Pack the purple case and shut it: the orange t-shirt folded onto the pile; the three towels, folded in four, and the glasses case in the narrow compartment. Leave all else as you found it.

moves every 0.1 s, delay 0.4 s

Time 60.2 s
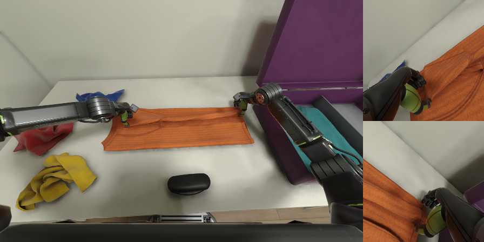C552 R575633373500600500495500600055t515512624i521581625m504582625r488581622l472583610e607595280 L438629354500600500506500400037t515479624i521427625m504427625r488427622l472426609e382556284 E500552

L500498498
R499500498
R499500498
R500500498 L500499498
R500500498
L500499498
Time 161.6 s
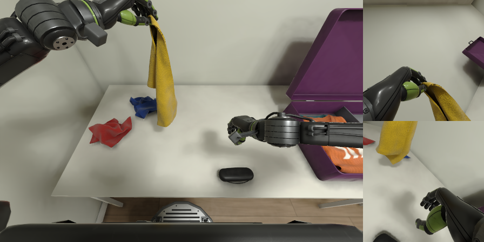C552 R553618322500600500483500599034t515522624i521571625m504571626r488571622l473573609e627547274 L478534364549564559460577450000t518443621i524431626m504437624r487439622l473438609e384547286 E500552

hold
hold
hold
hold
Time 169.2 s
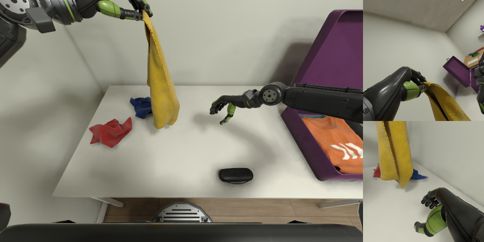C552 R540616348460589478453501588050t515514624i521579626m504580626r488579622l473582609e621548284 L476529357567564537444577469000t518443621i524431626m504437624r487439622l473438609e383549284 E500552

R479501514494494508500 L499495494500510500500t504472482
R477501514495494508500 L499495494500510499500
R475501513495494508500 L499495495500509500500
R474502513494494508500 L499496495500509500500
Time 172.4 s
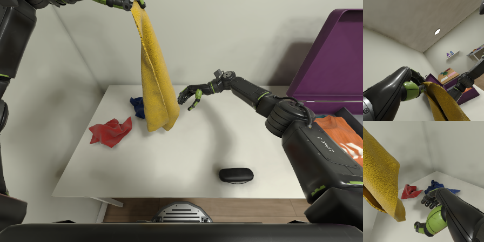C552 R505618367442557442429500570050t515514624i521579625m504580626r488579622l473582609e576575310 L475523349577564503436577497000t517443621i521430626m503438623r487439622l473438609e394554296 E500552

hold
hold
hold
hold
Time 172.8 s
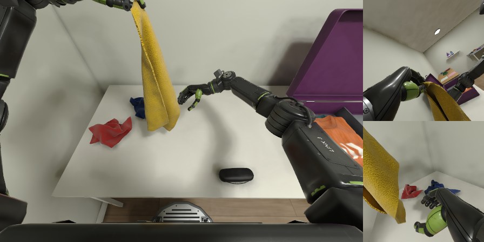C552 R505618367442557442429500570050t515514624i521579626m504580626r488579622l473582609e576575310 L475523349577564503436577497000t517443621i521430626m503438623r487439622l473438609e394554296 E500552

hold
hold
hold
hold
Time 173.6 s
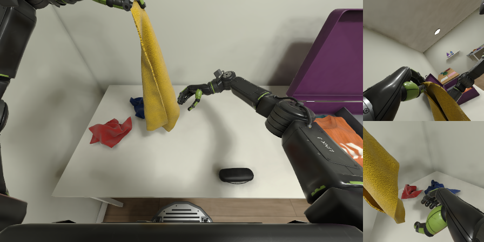C552 R505618367442557442429500570050t515514624i521579626m504580626r488579622l473582609e576575310 L475523349577564503436577497000t517443621i521430626m503438623r487439622l473438609e394554296 E500552

hold
hold
hold
R505496495500502500500t500505500i500495500m500495500r500496500l500495500
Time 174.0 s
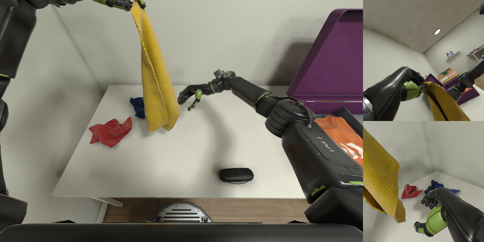C552 R505618367442557442429500570050t515514624i521579626m504580626r488579622l473582609e576575310 L475523349577564503436577497000t517443621i521430626m503438623r487439622l473438609e394554296 E500552

R510494490500504500500t500510499m500497499
R515492485500506501500t500504500m500496500
R516490482500508501500t501510499i500494499m500496499
R515489480499510501500t500498501i500499500m499500500
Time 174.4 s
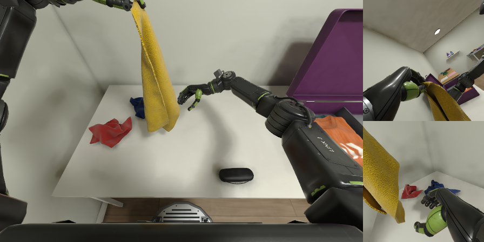C552 R505618367442557442429500570050t515514624i521579626m504580626r488579622l473582609e576575310 L475523349577564503436577497000t517443621i521430626m503438623r487439622l473438609e394554296 E500552

R513489479499510502500i500501500m500499500
R510490480499510502500
R507491481499510502500t500498500
R505494482499510501500
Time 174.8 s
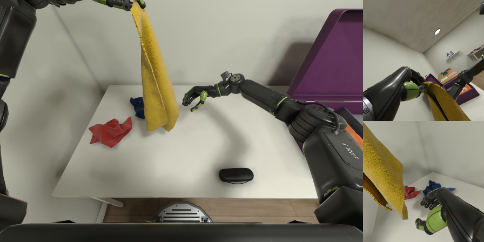C552 R510615362437557447435500576037t515522624i521573625m504575625r488576622l473577609e591575305 L475523349577564503436577497000t517443621i521430626m503438623r487439622l473438609e394554296 E500552

R504496483499510501500
R501497485500509501500
R498498485500508501500
R493499486499507502500
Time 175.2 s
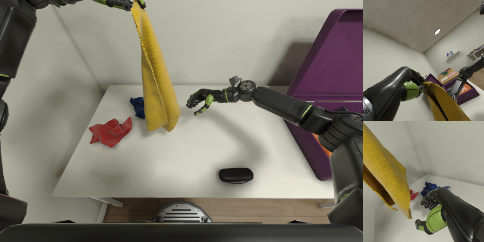C552 R514611354428554457449500586039t515520625i521574625m504574625r488575622l473577609e606573296 L475523349577564503436577497000t517443621i521430626m503438623r487439622l473438609e393554296 E500552

R488500487499506502500
R482502488500506501500
R478501489500506501500
R475501488500506501500
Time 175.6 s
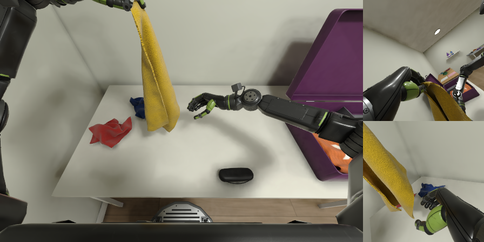C552 R514610349423553466460500592039t515519625i521574625m504574625r488575622l473577609e613570289 L475523349577564503436577497000t517443621i521430626m503438623r487439622l473438609e393554296 E500552

R476501488500505501500
R478501488500504501500
R481501488499503500500e478472521
R482501488e479480516
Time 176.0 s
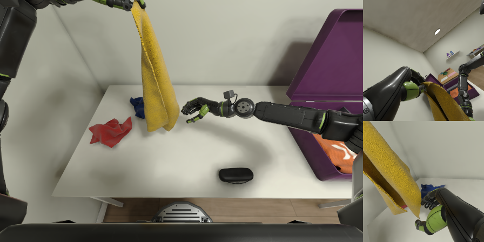C552 R507611344418551473468500595039t515519625i521574625m504574625r488575622l473577609e613566291 L475523349577564503436577497000t517443621i521430626m503438623r487439622l473438609e393554296 E500552

R482502488e480487514
R482501488e480489513
R483500489e480492512 Le503501504
R484501489
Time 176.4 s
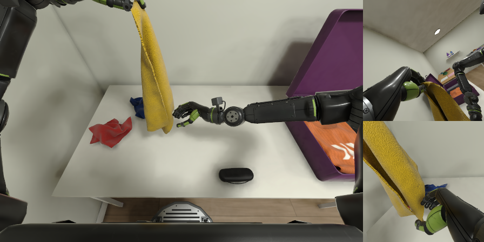C552 R498612340416550478475500597039t515519625i521574625m504574625r488575622l473577609e605552300 L475523349577564503436577497000t517443621i521430626m503438623r487439622l473438609e394554296 E500552

R486501490
R488499492
R492500494
hold
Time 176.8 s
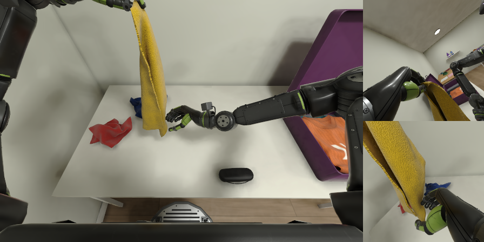C552 R490613335416550478475500597039t515519625i521574625m504574625r488575622l473577609e596546306 L475523349577564503436577497000t517443621i521430626m503438623r487439622l473438609e394554296 E500552

R499499498
hold
hold
hold
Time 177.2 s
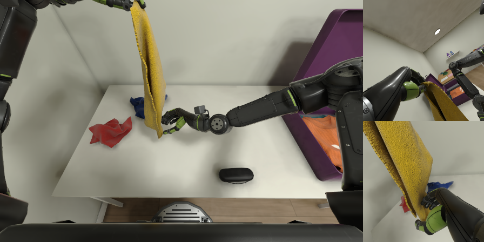C552 R485613332417551478475501597039t515519625i521574625m504574625r488575622l473577609e591544309 L475523349577564503436577497000t517443621i520430626m503438623r487439622l473438609e394554297 E500552

hold
hold
hold
hold
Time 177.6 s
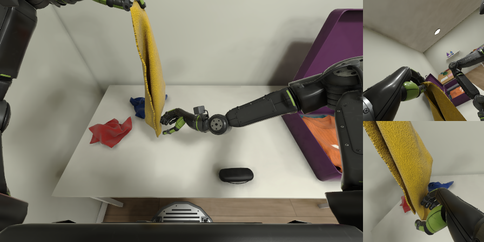C552 R485613332417551478475501597039t515519625i521574625m504574625r488575622l473577609e590544309 L475523349577564503436577497000t517443621i520430626m503438623r487439622l473438609e394554297 E500552

hold
hold
hold
hold
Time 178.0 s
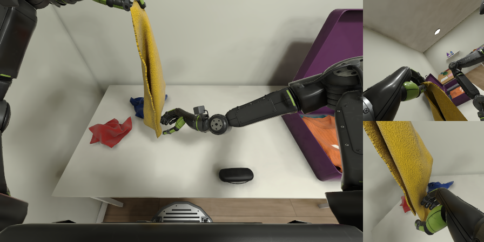C552 R485613332417551478475501597039t515519625i521574625m504574625r488575622l473577609e590544309 L475523349577564503436577497000t517443621i520430626m503438623r487439622l473438609e394554297 E500552

hold
hold
hold
hold
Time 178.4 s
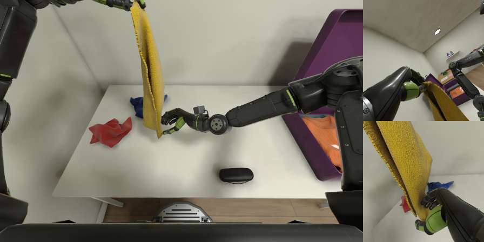C552 R485613332417551478475501597039t515519625i521574625m504574625r488575622l473577609e590544309 L475523349577564503436577497000t517443621i520430626m503438623r487439622l473438609e394554297 E500552

hold
hold
hold
hold
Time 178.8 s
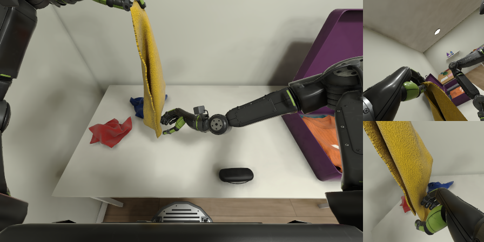C552 R485613332417551478475501597039t515519625i521574625m504574625r488575622l473577609e590544309 L475523349577564503436577497000t517443621i520430626m503438623r487439622l473438609e394554297 E500552

R507499500501500501500t500490500i500510500m500511500r500509500l500510500
R513499501
R519500502500501501500m500508500
R523500502l500501500
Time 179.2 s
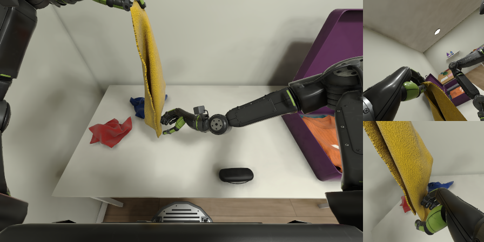C552 R485613332417551478475501597039t515519625i521574625m504574625r488575622l473577609e590544309 L475523349577564503436577497000t517443621i520430626m503438623r487439622l473438609e394554297 E500552

R525501503499501501500
R526502504499502502500
R524504505
R522504505500501501500
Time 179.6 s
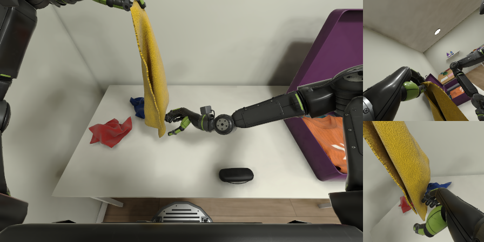C552 R489613333416550479476500597058t515510625i521584625m504584625r488584622l473587609e596546306 L475523349577564503436577497000t517443621i520430626m504438623r487439622l473438609e394554296 E500552

R519505506500502502500
R517507506500502503500
R514510505500502503500
R512512504499502503500e511540478
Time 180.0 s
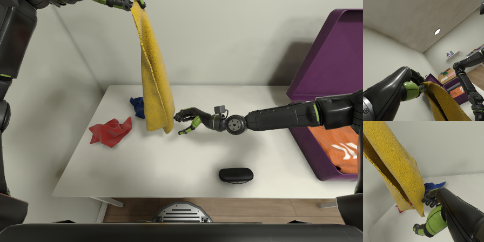C552 R500615336414548480478500597059t515509625i521584625m504584625r488584622l472587609e606552299 L475523349577564503436577497000t517443621i520430626m504438623r487439622l473438609e394554297 E500552

R512515506499503503500e505531484
R513519508500504502500e499511497
R511520508500503503500e494497508
R508521506499502503500
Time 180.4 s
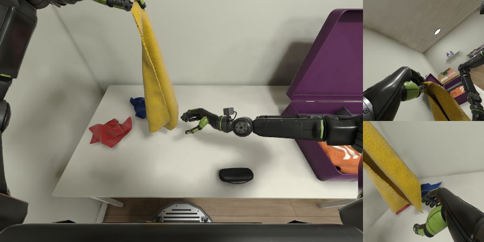C552 R507618338412544482480500598059t515509625i521584625m504584625r488584622l472587609e614564291 L475523349577564503436577497000t517443621i520430626m504438623r487439622l473438609e394554297 E500552

R506519505500501503500
R504516503500501502500
R503511502500501502500
hold
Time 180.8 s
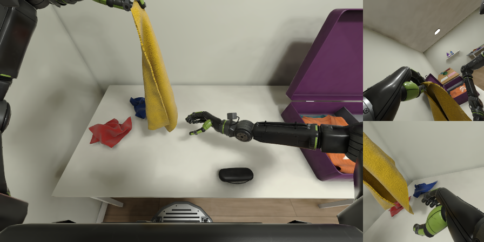C552 R512626342410540485484500599059t515509625i521584625m504584625r488584622l472587609e614571288 L475523349577564503436577497000t517443621i520430626m504438623r487439622l473438609e394554297 E500552

R500500499
hold
hold
hold
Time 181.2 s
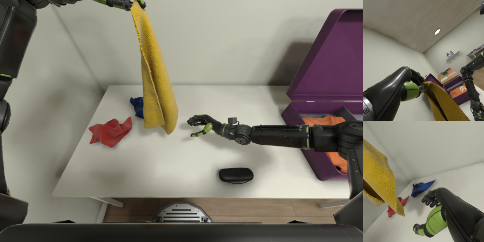C552 R513633343408538486485500599059t515509625i521584625m504584625r488584622l472587609e611572291 L475523349577564503436577497000t517443621i520430626m504438623r487439622l473438609e394554297 E500552

R500499499
hold
hold
hold
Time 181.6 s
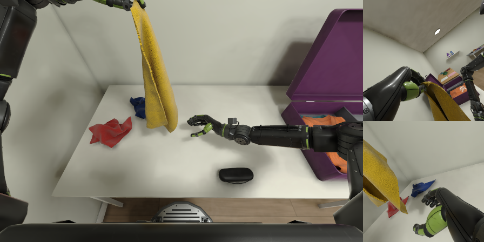C552 R513633343408537486485500599059t515509625i521584625m504584625r488584622l472587609e611573291 L475523349577564503436577497000t517443621i520430626m504438623r487439622l473438609e394554297 E500552

hold
hold
hold
hold
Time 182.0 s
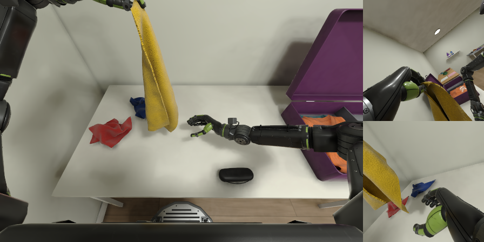C552 R513633343408537486485500599059t515509625i521584625m504584625r488584622l472587609e611573291 L475523349577564503436577497000t517443621i520430626m504438623r487439622l473438609e394554297 E500552

hold
hold
hold
hold
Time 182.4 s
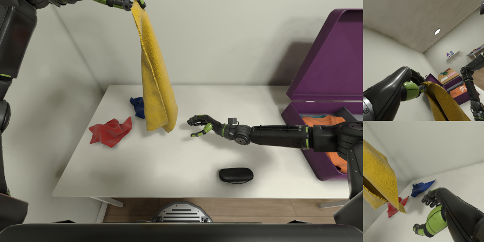C552 R513633343408537486485500599059t515509625i521584625m504584625r488584622l472587609e611573291 L475523349577564503436577497000t517443621i520430626m504438623r487439622l473438609e394554297 E500552

hold
Lr500501500
hold
hold
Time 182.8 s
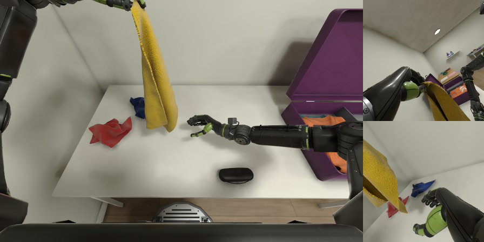C552 R513633343408537486485500599059t515509625i521584625m504584625r488584622l472587609e611573291 L475523349577564503436577497000t517443621i520430626m504438623r487439622l473438609e394554297 E500552

hold
hold
hold
hold
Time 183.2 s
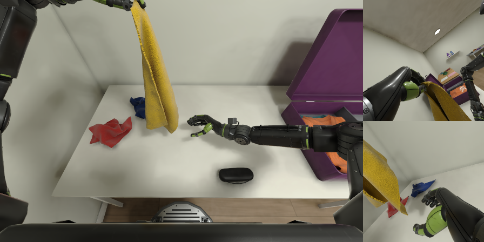C552 R513633343408537486485500599059t515509625i521584625m504584625r488584622l472587609e611573291 L475523349577564503436577497000t517443621i520430626m504438623r487440622l473438609e394554297 E500552

hold
hold
hold
hold
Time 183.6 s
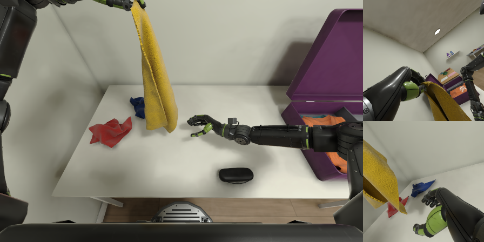C552 R513633343408537486485500599059t515509625i521584625m504584625r488584622l472587609e611573291 L475523349577564503436577497000t517443621i520430626m504438623r487440622l473438609e394554297 E500552

hold
hold
hold
hold
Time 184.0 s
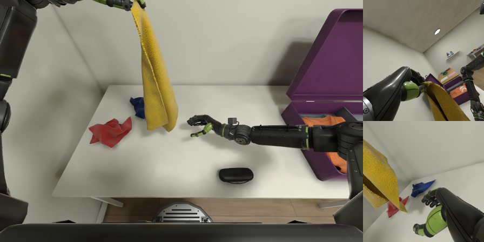C552 R513633343408537486485500599059t515509625i521584625m504584625r488584622l472587609e611573291 L475523349577564503436577497000t517443621i520430626m504438623r487440622l473438609e394554297 E500552

hold
hold
hold
hold
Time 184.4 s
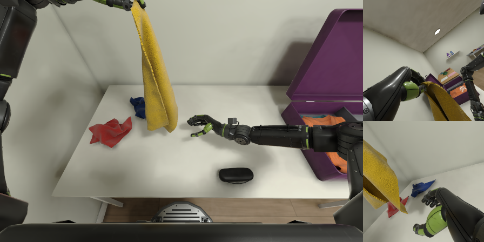C552 R513633343408537486485500599059t515509625i521584625m504584625r488584622l472587609e611573291 L475523349577564503436577497000t517443621i520430626m504438623r487440622l473438609e394554297 E500552

hold
hold
hold
hold
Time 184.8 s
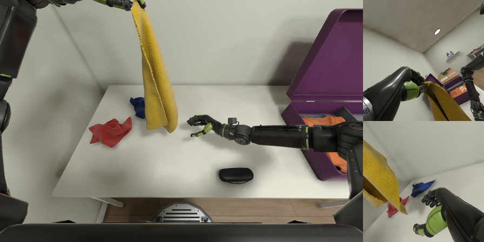C552 R513633343408537486485500599059t515509625i521584625m504584625r488584622l472587609e611573291 L475523349577564503436577497000t517443621i520430626m504438623r487440622l473438609e394554297 E500552

hold
hold
hold
hold
hold
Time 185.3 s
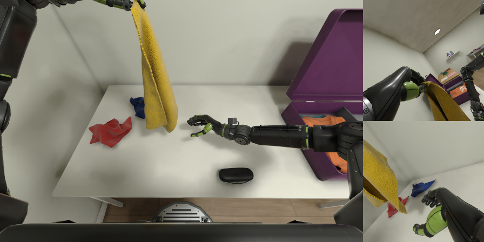C552 R513633343408537486485500599059t515509625i521584625m504584625r488584622l472587609e611573291 L475523349577564503436577497000t517443621i520430626m504438623r487440622l473438609e394554297 E500552

hold
hold
hold
hold
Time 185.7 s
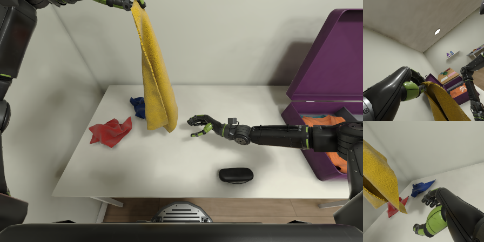C552 R513633343408537486485500599059t515509625i521584625m504584625r488584622l472587609e611573291 L475523349577564503436577497000t517443621i520430626m504438623r487440622l473438609e394554297 E500552

R498500497500502500500
R496502495500505501500
R494504492500508502500
R493503491500509503500e502532479
R491503490501510504500e498525485
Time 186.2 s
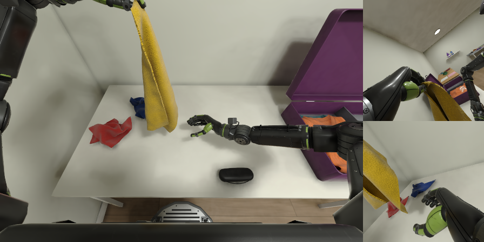C552 R513633343408537487486500599059t515509625i521584625m504584625r488584622l472587609e611573291 L475523349577564503436577497000t517443621i520430626m504438623r487440622l473438609e394554297 E500552

R489503491501511504500
R487504492501512504500
R487504494500513503500
R486504495500513503500
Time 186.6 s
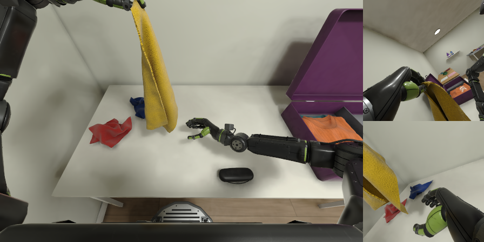C552 R511634341406534498497500600059t515509625i521584625m504584625r488584622l472587609e613583283 L475523349577564503436577497000t517443621i520430627m504438623r487440622l473438609e394554297 E500552

R486502496501511503500
R486502496500507502500
R486500499500504501500
R484500500
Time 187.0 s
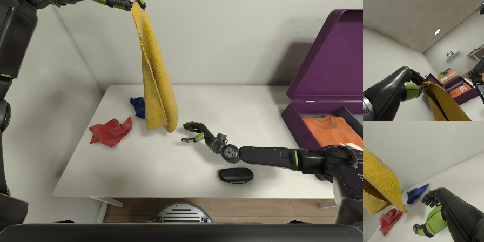C552 R506637339406530515516500599059t515509625i521584625m504584625r488584622l472587609e610589283 L475523349577564503436577497000t517443621i520430627m504438623r487440622l473438609e394554297 E500552

R483500502
R482500503
R481499503
R482499504
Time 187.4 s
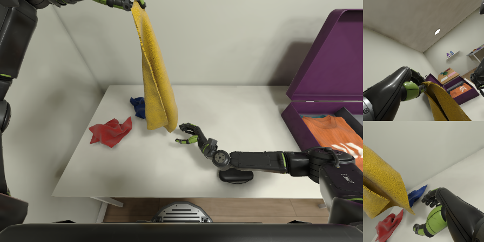C552 R501638339407528524525500597059t515509625i521584625m504584625r488584622l472587609e604595285 L475523349577564503436577497000t517443621i520430627m504438623r487440622l473438609e394554297 E500552

R484499504
R488499503
R491498502
R496499501
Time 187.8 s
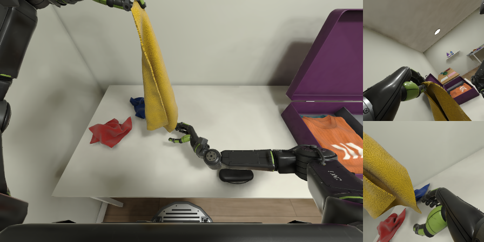C552 R492638340407528524525500597059t515509625i521584625m504584625r488584622l472587609e598597288 L475523349577564503436577497000t517443621i520430627m504438623r487440622l473438609e394554297 E500552

hold
hold
hold
hold
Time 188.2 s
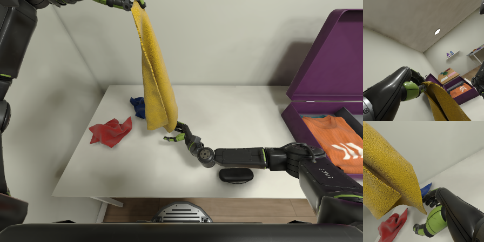C552 R487638342407528524525500597059t515509625i521584625m504584625r488584622l472587609e593599290 L475523349577564503436577497000t517443621i520430627m504438623r487440622l473438609e394554297 E500552

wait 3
R501497499t500505500i500495500m500495500r500495500l500496500
R501496499
R501496499t500505500i500495500m500495500r500495500l500496500
R501496499t500504500i500495500m500495500r500495500l500496500
Rt500504500i500495500m500495500r500495500l500496500
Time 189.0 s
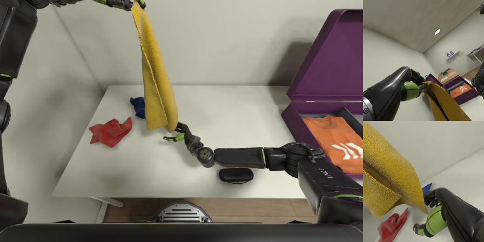C552 R487638342407528524525500597059t515510625i521584625m504584625r488584622l472586609e592599290 L475523349577564503436577497000t517443621i520430627m504438623r487440622l473438609e394554297 E500552

Rt500504500i500495500m500495500r500494500l500496500
Rt500504500i500495500m500495500r500494499l500496500
Rt500504500i500495500m500495500r500494499l500496500
Rt500504500i500495500m500495500r500495500l500496500
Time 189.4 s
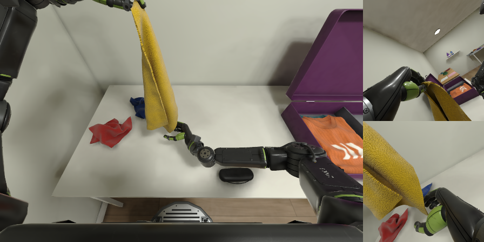C552 R487637342407528524526500597046t515516625i521577625m504577625r488577622l472580609e593598290 L475523349577564503436577497000t517443621i520430627m504438623r487440622l473438609e394554297 E500552

Rt500505500i500495500m500495500r500496500l500496500
Rt500505500i500495500m500495500r500496500l500496500
Rt500505500i500495500m500495500r500495500l500495500
Rt500505500i500495500m500495500r500495500l500495500
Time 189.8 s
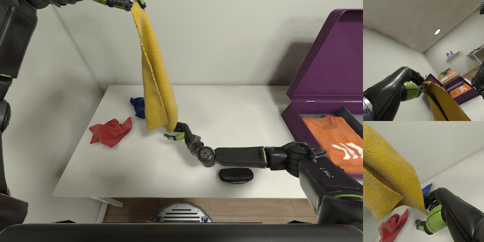C552 R487637342407528524526500597035t515520625i521571625m504571625r488570621l472575609e593598290 L475523349577564503436577497000t517443621i520430627m504438623r487440622l473438609e394554297 E500552

Rt500505500i500495500m500495500r500495500l500495500
Rt500505500i500495500m500495500r500495500l500494500
Rt500505500i500495500m500495500r500495500l500494500
Rt499505500i500495500m500495500r500495500l500494500
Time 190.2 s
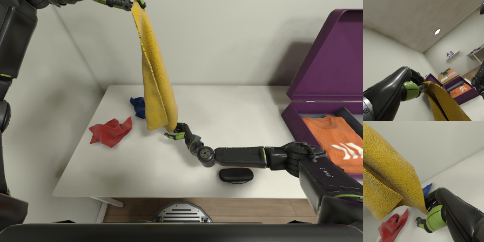C552 R487637342407528524525500597023t515526625i521564625m504564625r488564622l472570609e593598290 L475523349577564503436577497000t517443621i520430627m504438623r487440622l473438609e394554297 E500552

Rt499505500i500494500m500495500r500495500l500494500
Rt500506500i500494500m500495500r500495500l500494500
Rt500506500i500494500m500495500r500495500l501494500
Rt500506500i500494499m500494500r500495500l501494500
